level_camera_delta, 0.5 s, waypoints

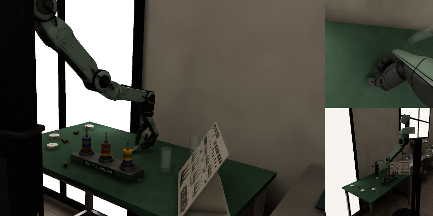R -86 613 1773, -52 84 -13, 82 54 21, 15, tips 20 39 149, 30 73 149, 8 73 150, -14 48 80. Base. Camera 660, 1 23 97, 100 -5 0

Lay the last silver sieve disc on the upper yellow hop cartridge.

R489509498500500500501t500500500i500500501m500500500r500500500 B500500500
